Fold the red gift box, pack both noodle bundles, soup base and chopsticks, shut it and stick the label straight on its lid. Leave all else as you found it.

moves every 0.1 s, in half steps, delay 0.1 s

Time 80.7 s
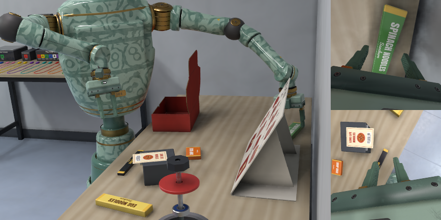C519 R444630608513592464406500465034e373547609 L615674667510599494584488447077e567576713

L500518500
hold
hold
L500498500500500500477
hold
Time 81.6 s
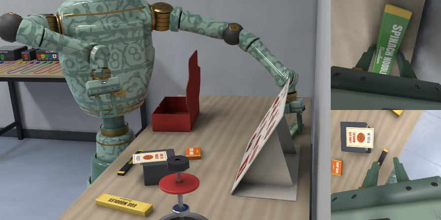C519 R444630608513592464406500465034e373547609 L616677667510599493584488447054e565581711

hold
hold
R470508488507526490540 L499472502
R440518476515554483540 L499448502
R427522472517564479528 L498454499
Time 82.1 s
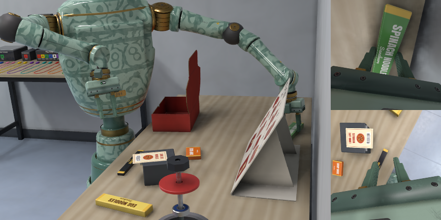C519 R442630607513593465404503472048e370548609 L616676667510599494584488447046e566579712

R427524472516566481500 L498480499
R430524471517566484500 L500496500
R431522469517564484500
R430522471515566483500
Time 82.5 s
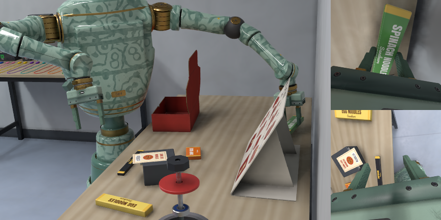C519 R426636600511595471404517521076e354553612 L616670667510599493584488447046e568575715

R427522472514566485500
R428522470515566487500
R431522469515566487500
R430522471514566489500
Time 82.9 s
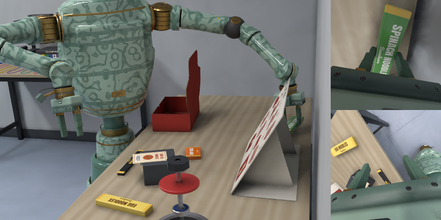C519 R411641594509597477428522565076e341557618 L616670667510599493584488447046e568575715

R429522473514568489500
R430522471513568491500e467504522
R430522471512566493500e476500517
R431520469512566493500
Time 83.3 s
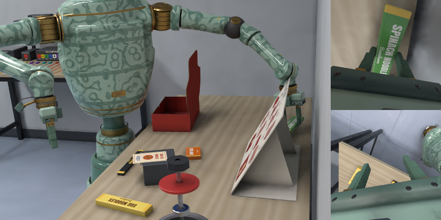C519 R396646588507598483471518594076e332559623 L616670667510599493584488447046e568575715

R430522471512568493500
R428522470512568494500
R430522471511568496500
R430522471511568496500
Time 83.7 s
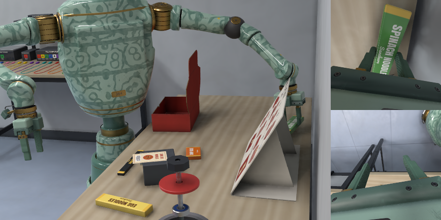C519 R381650582504599489521510597076e328561627 L616670667510599493584488447046e568575715

R430522471510568498500
R430520471510568498500
R430522471509568500500
R430522471508568502500
